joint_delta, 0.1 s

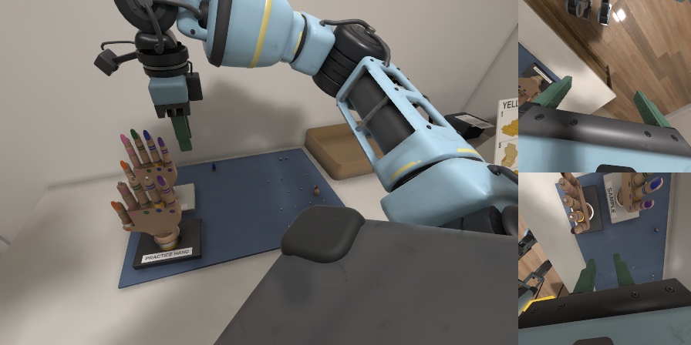R joints 141 48 -88 100 -75 105 2, 501 -258 278, 5 -3 -100, 79 -61 5, 32. L joints 142 40 -62 119 130 -115 93, 322 174 366, 0 0 -100, 0 100 0, 110. Torso joints 375. Base. Head -52 40. Camera 177 -67 487, 47 -61 -64, -79 -61 0

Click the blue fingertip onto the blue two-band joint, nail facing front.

R477546499472471504399500 B500500500
